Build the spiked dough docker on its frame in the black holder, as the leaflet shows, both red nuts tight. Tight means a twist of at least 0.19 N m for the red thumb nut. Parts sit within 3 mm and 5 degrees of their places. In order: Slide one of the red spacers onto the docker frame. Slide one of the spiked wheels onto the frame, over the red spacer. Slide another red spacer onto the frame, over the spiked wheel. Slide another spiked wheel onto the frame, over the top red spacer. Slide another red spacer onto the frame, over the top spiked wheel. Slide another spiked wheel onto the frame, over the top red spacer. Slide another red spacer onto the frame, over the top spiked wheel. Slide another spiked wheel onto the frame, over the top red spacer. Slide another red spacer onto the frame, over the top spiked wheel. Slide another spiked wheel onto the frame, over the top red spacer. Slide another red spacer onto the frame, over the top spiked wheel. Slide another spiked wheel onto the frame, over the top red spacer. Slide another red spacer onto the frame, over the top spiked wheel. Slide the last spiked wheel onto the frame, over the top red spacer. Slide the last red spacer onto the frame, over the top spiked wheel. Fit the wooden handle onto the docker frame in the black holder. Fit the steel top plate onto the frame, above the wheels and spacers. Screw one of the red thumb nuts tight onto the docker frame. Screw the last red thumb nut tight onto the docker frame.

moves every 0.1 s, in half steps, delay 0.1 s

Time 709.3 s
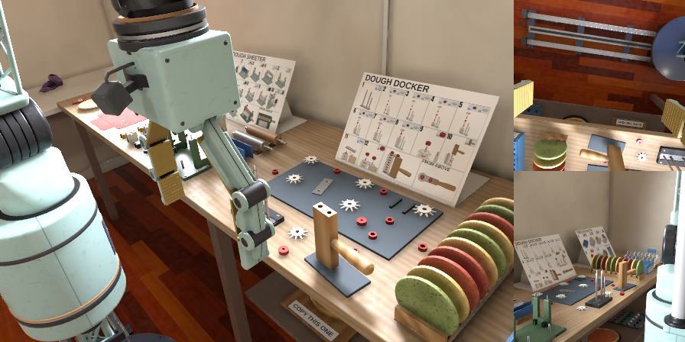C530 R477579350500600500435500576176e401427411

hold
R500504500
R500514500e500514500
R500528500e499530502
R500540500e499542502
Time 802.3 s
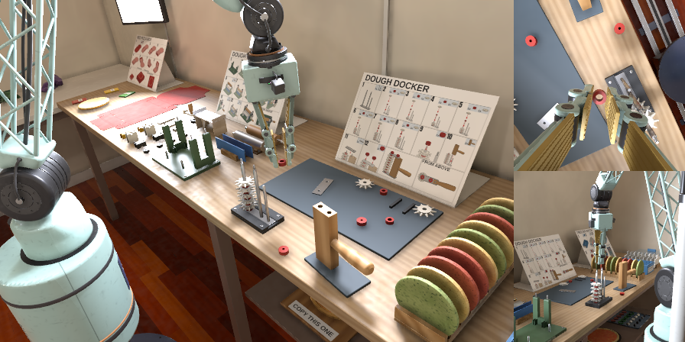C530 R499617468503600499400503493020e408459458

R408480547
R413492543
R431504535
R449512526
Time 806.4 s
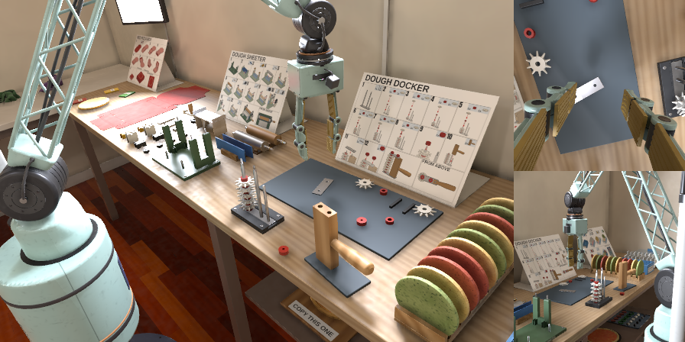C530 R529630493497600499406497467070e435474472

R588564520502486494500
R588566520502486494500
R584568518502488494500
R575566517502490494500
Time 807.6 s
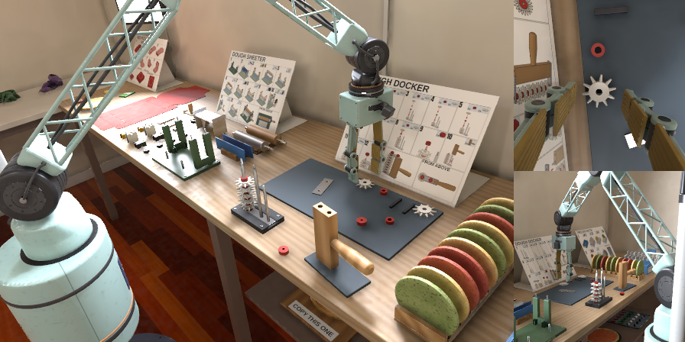C530 R560654499500600500412500453070e467502478

R500518500
R500534500
R500536500
R500522500
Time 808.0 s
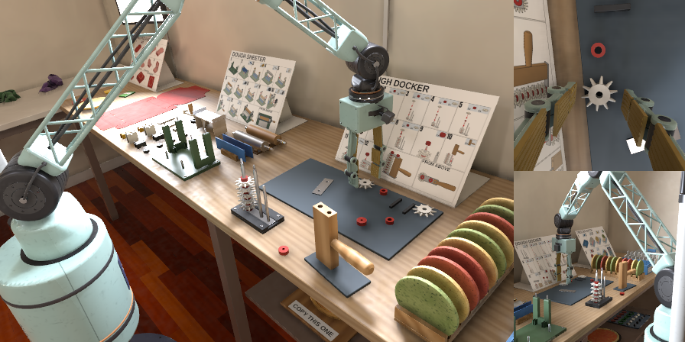C530 R560659499500600500412500453070e468503479

R500508500
hold
R500500500
R502500501500500500475
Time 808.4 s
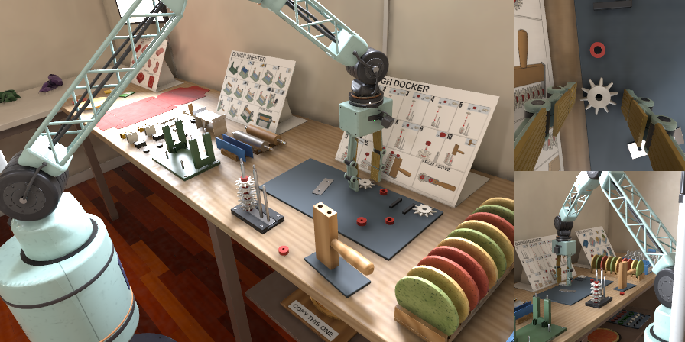C530 R560661499500600500412500453070e469505479

hold
R500502500
hold
hold
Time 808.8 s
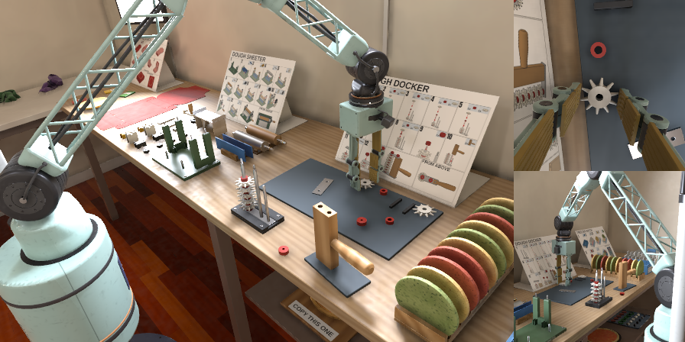C530 R561661499500600500412500453055e469505479

hold
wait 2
R485484497
R467466492
R444444487499502497500
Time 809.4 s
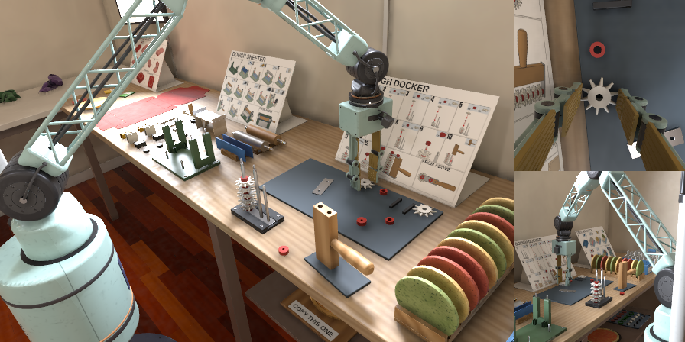C530 R560661499500600500412500453054e468504479

R429438484500504500500
R419432484
R416434482499504504500
R414436481498504506500
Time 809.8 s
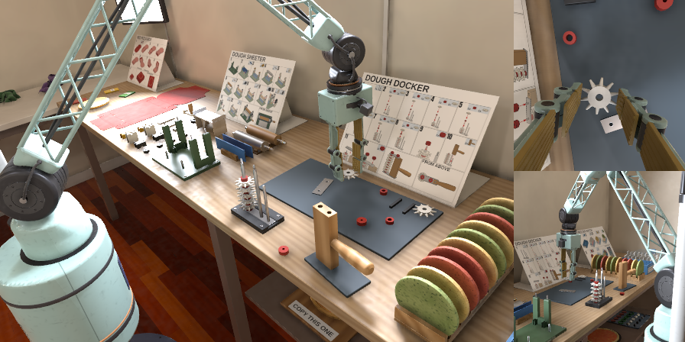C530 R546648496503600501411503454054e454489476

R414438481498504506500
R413440483
R411440482498504506500
R411442482
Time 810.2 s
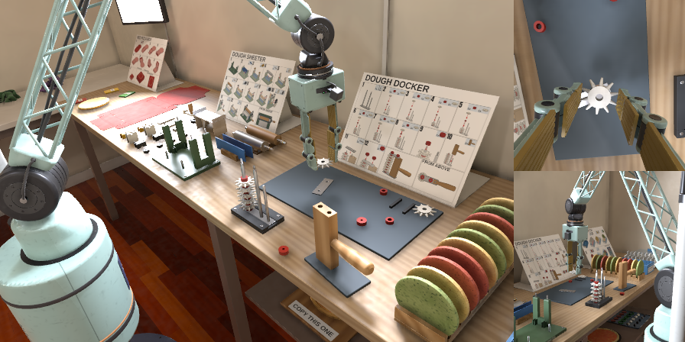C530 R527635492503600500410503457054e436475472

R410444480498502506500
R410448480498504506500
R407452481
R405456480500504507500
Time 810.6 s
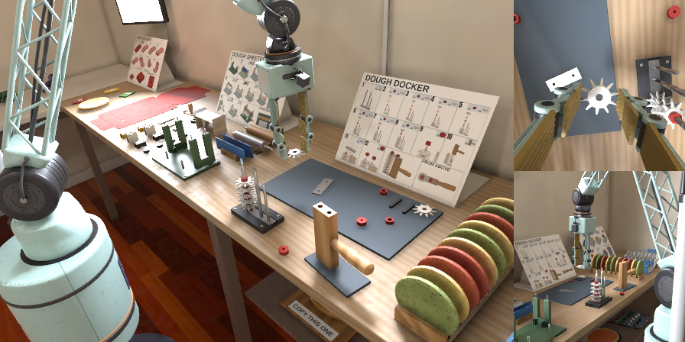C530 R508623488503600500409503459054e416464468

R404462479
R405472480499504504500
R410484480
R426498484498502506500
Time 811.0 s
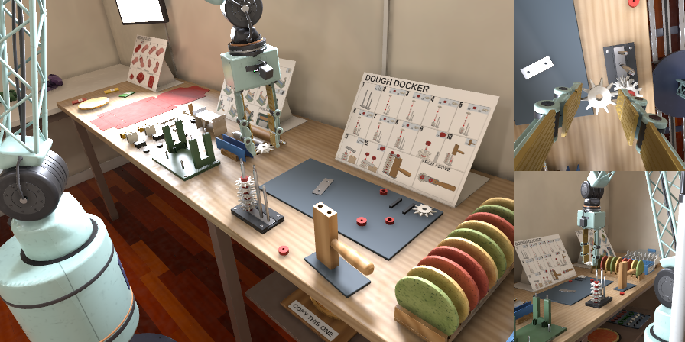C530 R487615484503600501408503462054e396455463

R447510489
R468514493
R483510496
R494506498
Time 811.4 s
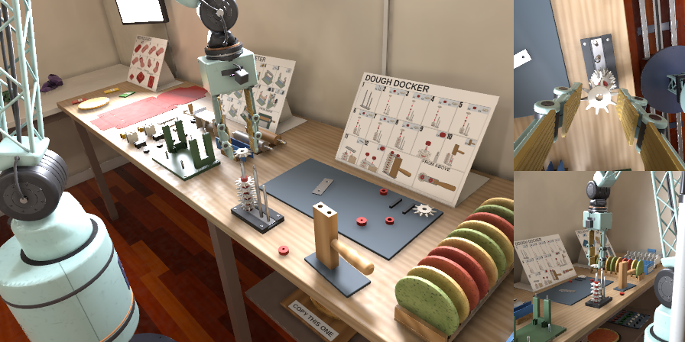C530 R475616482501600500407501463054e388453461

hold
R500500500
hold
R499502502
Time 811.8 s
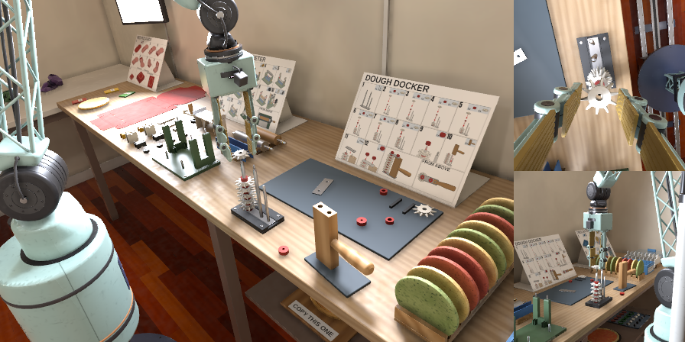C530 R474616481500600500407500463054e389453461

R499508502
R500516500
R500524500
R500530500500500500500
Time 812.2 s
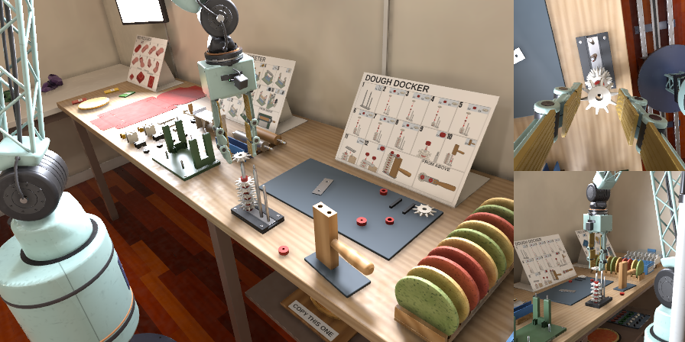C530 R474619482500600500407500462054e390454462

R500538500
R500542500
R499542502
R499538502
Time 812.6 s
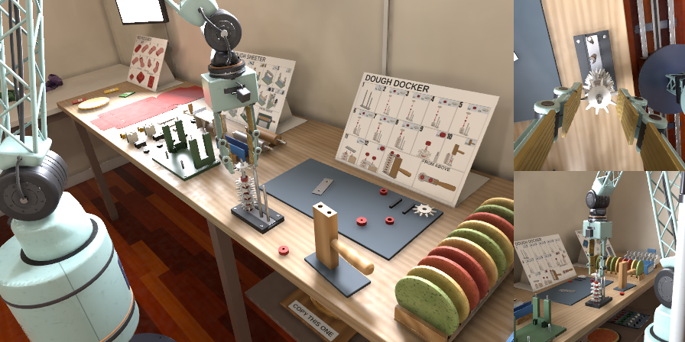C530 R474627482499600500407499462054e396455463

R500530500
R498518499500500500514
R500508500
hold
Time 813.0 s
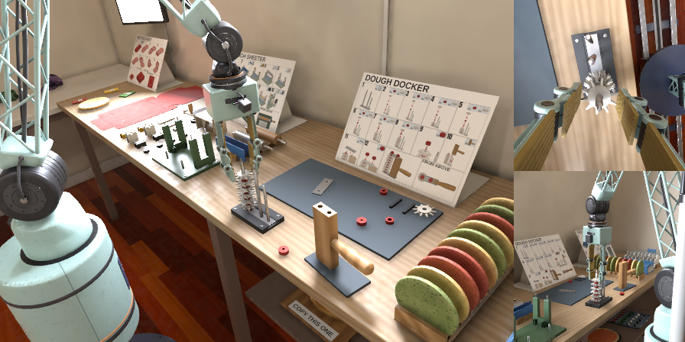C530 R474633482499600499407499462058e401457465

R500500500
hold
hold
R500476500
R503448499500500500468
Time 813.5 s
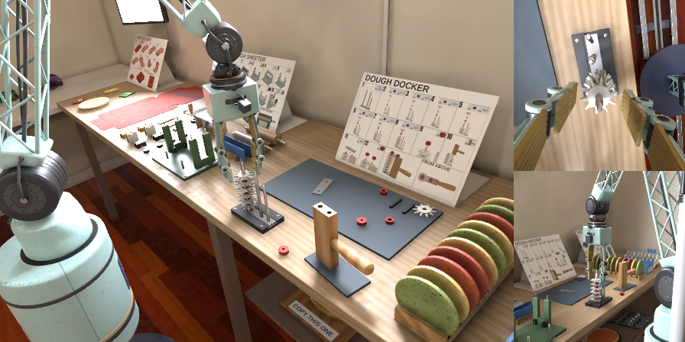C530 R474633482499600500407499462068e401457465

R515420496
R536412490
R563428482
R586456476
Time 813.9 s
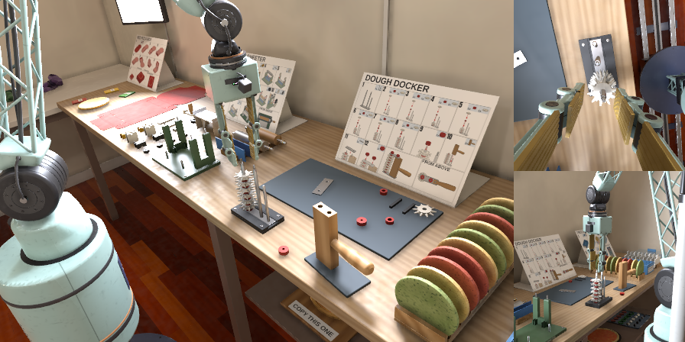C530 R477618481500600500407500462039e392454462

R604492471
R606512467
R606532467
R605542469
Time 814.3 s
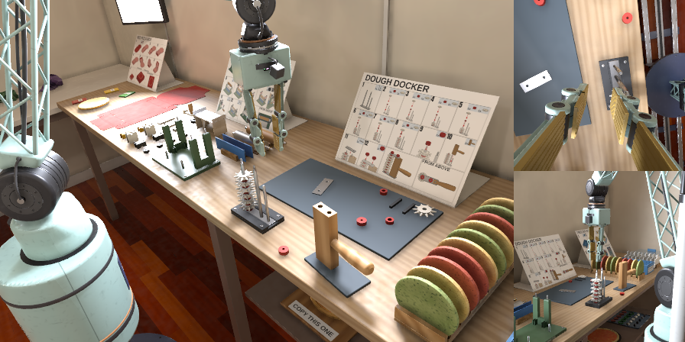C530 R497613475498600500407499462036e405458460

R603548468
R600552469499500494500
R598558469
R597560471
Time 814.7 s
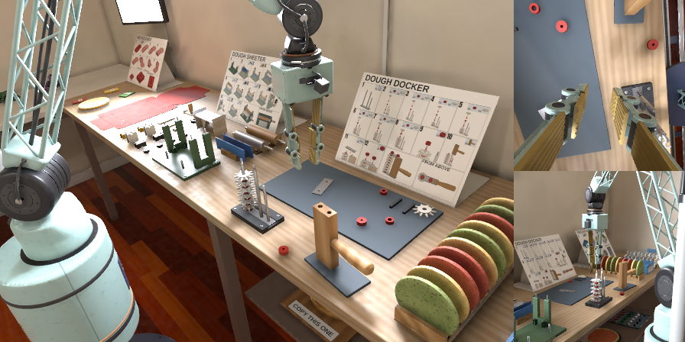C530 R518623468497600500407498462036e426468459

R597562471
R594564471
R594566471
R592566470
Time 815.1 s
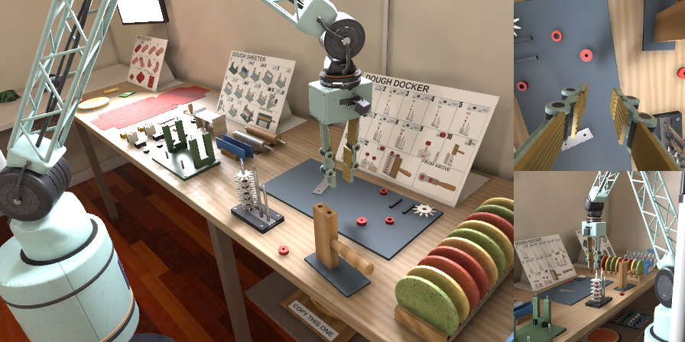C530 R539635462497600500407498462036e446480457

R590566474
R584564475
R570554477
R553540482
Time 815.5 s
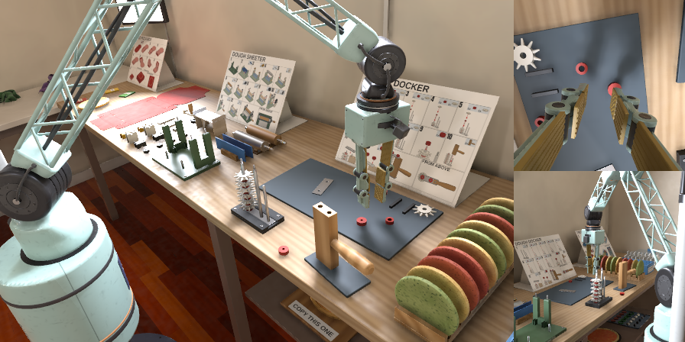C530 R557648456497600500407497462036e463496454

R533526491500500493500
R521516494
R508506498
hold
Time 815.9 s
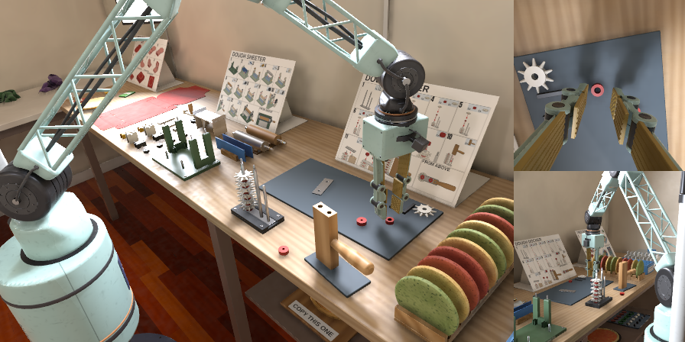C530 R565654453499600500407499462036e470502452

R500500500
hold
R500504500
R500516500
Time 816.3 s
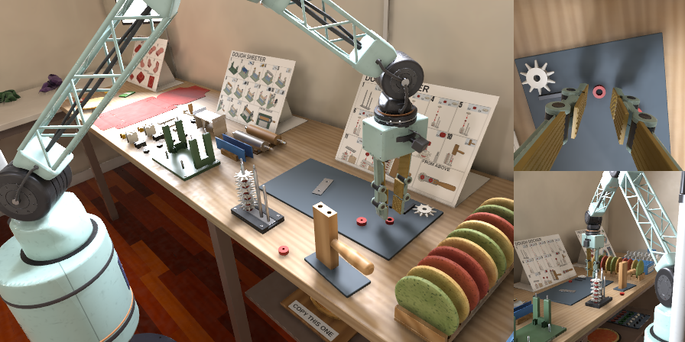C530 R566655453500600500407500462036e470502452

R500530500
R500534500
R500522500
R500510500
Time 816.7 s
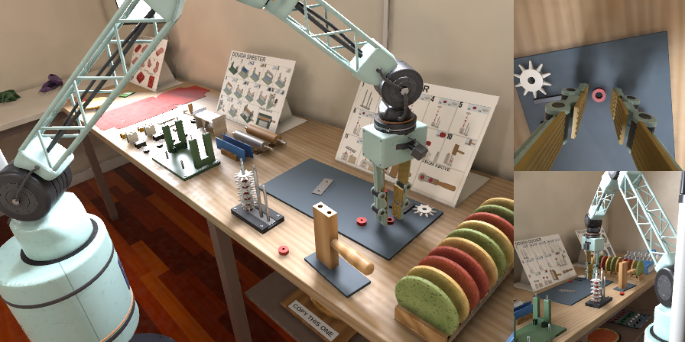C530 R566660453500600500407500462036e472504452

hold
R500500500
R500498500500500500476
R500500500
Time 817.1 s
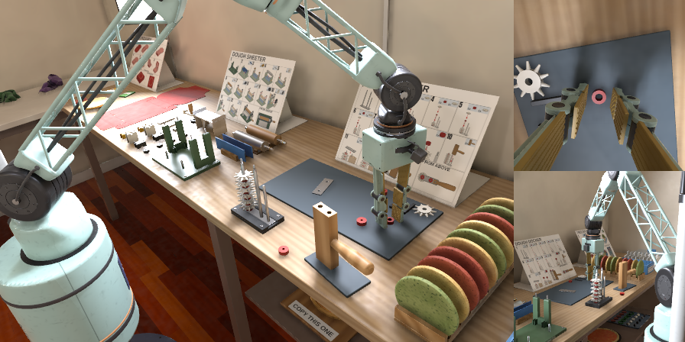C530 R566661453500600500407500462036e472505452

hold
hold
hold
hold
R485484504500500500490
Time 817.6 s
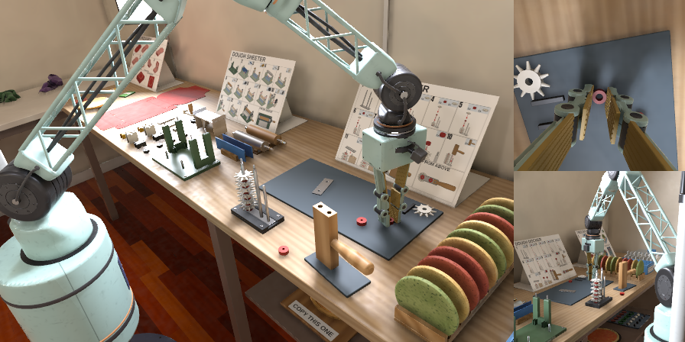C530 R566661453500600500407500462020e472505452

R464466510
R439446519
R421438524
R413434526
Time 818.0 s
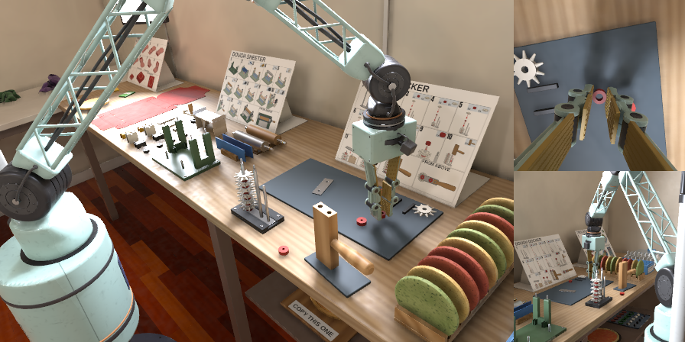C530 R559655455501600500407501462020e465497454

R410434526
R410438526
R407438527
R407438527
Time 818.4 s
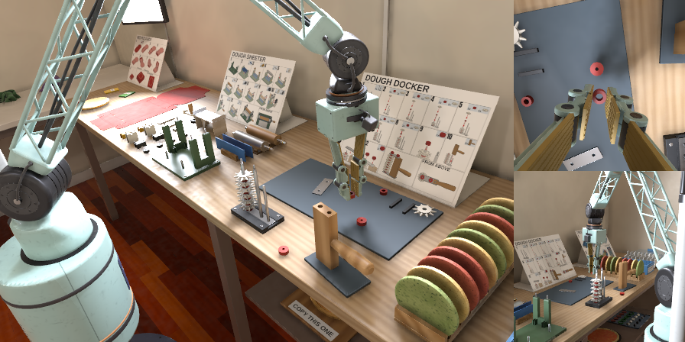C530 R540641461503600500407503462020e447481457

R407442527
R406444529
R403446529
R403448529
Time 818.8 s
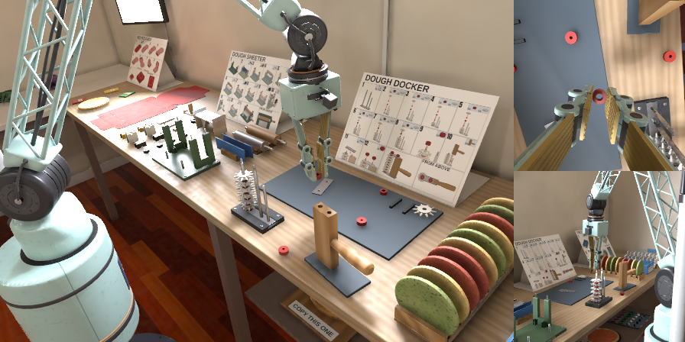C530 R520629467503600500407503462020e427469459

R401452530
R401456530
R399462529
R399472529
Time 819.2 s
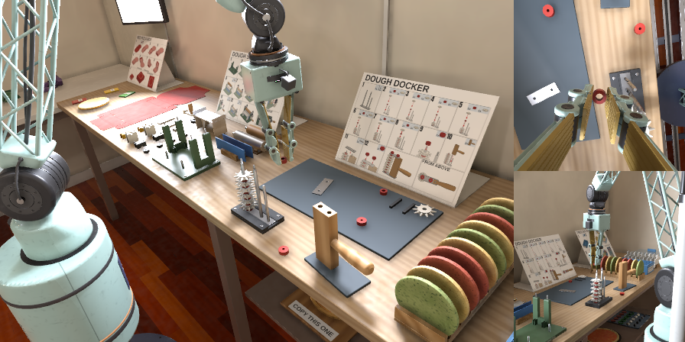C530 R499618474503600500407502462020e406459461

R403482529
R421496524
R442508519
R464514510
